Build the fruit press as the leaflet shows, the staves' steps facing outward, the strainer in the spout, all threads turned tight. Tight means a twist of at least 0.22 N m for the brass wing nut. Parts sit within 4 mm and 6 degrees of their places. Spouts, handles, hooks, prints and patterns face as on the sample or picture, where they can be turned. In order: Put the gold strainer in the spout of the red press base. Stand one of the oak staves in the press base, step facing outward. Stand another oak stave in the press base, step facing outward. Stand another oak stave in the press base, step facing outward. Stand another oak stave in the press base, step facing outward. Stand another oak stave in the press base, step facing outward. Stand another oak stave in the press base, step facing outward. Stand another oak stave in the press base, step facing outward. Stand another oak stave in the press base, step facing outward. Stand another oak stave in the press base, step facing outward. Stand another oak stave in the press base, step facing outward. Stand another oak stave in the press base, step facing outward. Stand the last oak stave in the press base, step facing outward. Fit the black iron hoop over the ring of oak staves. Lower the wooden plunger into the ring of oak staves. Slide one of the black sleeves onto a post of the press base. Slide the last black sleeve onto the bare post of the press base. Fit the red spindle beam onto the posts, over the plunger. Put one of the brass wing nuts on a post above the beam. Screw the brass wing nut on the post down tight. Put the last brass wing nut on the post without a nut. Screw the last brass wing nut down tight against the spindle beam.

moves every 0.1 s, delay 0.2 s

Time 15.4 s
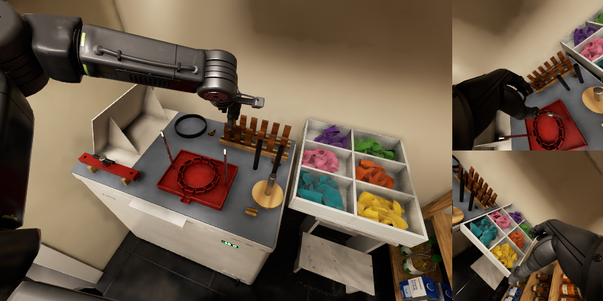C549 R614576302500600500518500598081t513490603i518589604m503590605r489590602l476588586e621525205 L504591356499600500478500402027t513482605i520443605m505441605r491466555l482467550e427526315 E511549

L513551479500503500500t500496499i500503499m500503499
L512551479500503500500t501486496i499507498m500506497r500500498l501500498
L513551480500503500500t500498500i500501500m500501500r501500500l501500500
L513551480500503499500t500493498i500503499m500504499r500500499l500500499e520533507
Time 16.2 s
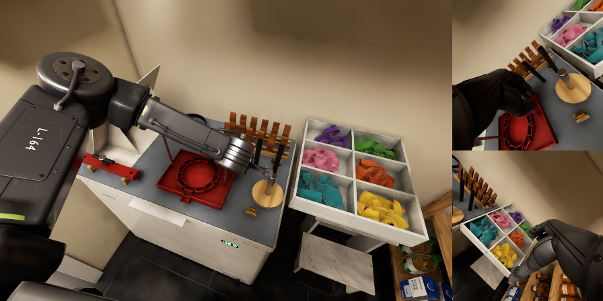C549 R614575302500600500518500598081t513490603i518589604m503590605r489590602l476588586e621526204 L514628342500600500471500404012t513472604i520447605m505447605r492466555l482467550e440546322 E511549

L512550481501503500500e521540497
L511547482e519539495
L509544484500502499500e512542492
L507539487500502499500e505543490
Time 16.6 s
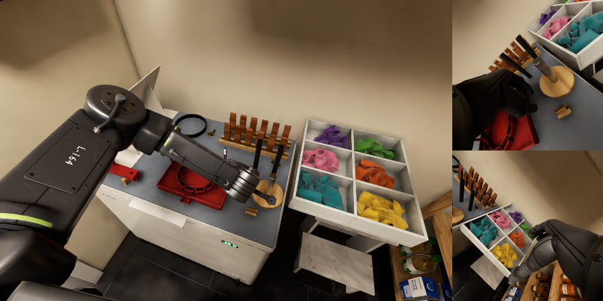C549 R614576302500600500518500598081t513490603i518589604m503590605r489590602l476588586e621526205 L519647335500600500467500406018t512476605i520445605m505445605r492466555l482467550e447559322 E511549

L505533490e500540489
L502525494e499532490
L500518496
L499510499
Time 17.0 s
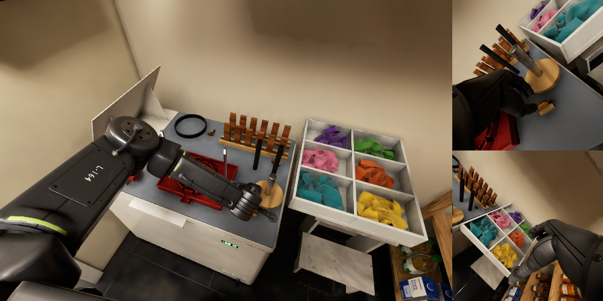C549 R614576302500600500518500598081t513490603i518589604m503590605r489590602l476588586e621525205 L522660331500600500465500406018t512476605i520445605m505445605r492466555l482467550e450574319 E511549

hold
L499501499
hold
hold
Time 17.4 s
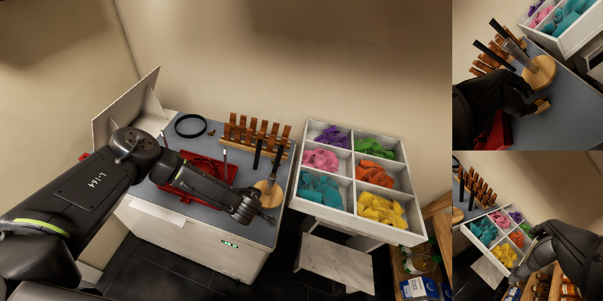C549 R614576302500600500518500598081t513490603i518589604m503590605r489590602l476588586e621525205 L522664331500600500465500406018t512476605i520445605m505445605r492466555l482467550e450579317 E511549

L499499499
hold
hold
L498498499
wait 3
L499502499
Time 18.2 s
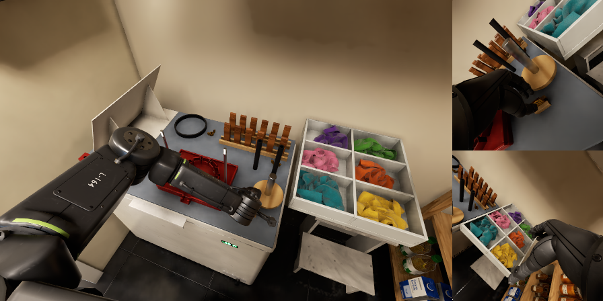C549 R614576302500600500518500598081t513490603i518589604m503590605r489590602l476588586e621525205 L522664331500600500465500406018t512476605i520445605m505445605r492466555l482467550e450579317 E511549

L499505499
L499509499500501500500
L499512499e500512495
L499511499e499514494
L498509499e498513494
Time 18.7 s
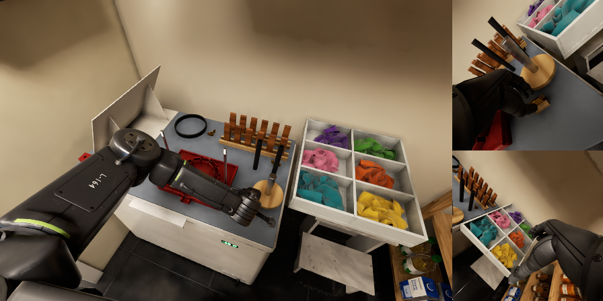C549 R614576302500600500518500598081t513490603i518589604m503590605r489590602l476588586e621525205 L522666331500600500465500406018t512476605i520445605m505445605r492466555l482467550e450580317 E511549

Le499508496
hold
L499500500
hold
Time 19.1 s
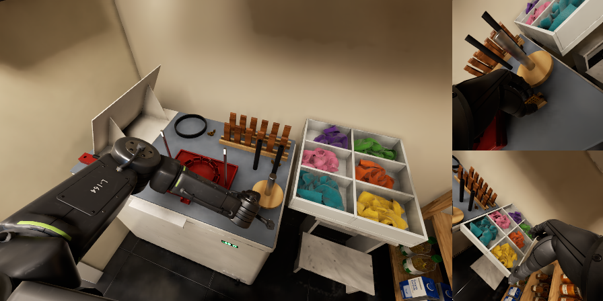C549 R614576302500600500518500598081t513490603i518589604m503590605r489590602l476588586e621525205 L522669331500600500465500406018t512476605i520445605m505445605r492466555l482467550e449585315 E511549

hold
Lt500496500i500503500m500503500
Lt500494500i500505500m500505500
Lt500494500i500505500m500505500
Lt500494500i500505500m500505500
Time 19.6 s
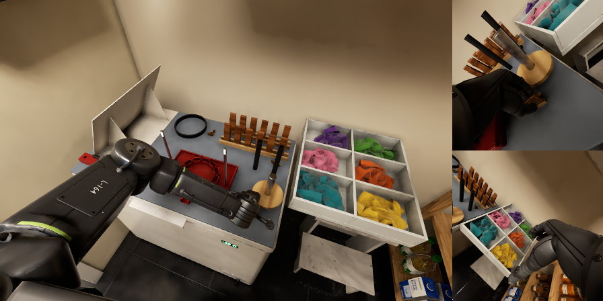C549 R614576302500600500518500598081t513490603i518589604m503590605r489590602l476588586e621526205 L522669331500600500465500406015t512474605i520447605m505447605r492466555l482467550e449585314 E511549

Lt500494500i500505500m500505500
L499499499t500494500i500505500m500505500
Lt500499500i500505500
Lt501494498i499502499m500502499l500500499
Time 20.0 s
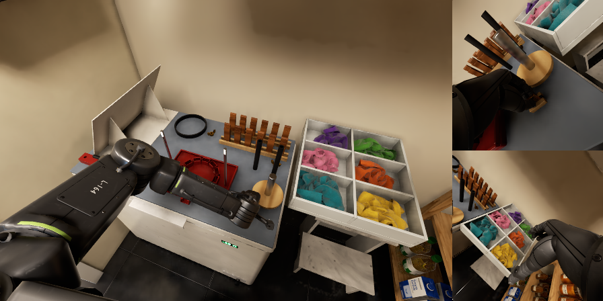C549 R614576302500600500518500598081t513490603i518589604m503590605r489590602l476588586e621526205 L522669331500600500465500406003t512468605i520453606m505453606r492466555l482467550e449585315 E511549

Lt502488495i499504497m500503497r500500498l500500498
Lt502486494m500504497
Lt501487495i499506498m499506497r500500497l501500498
Lt501489496l501499498
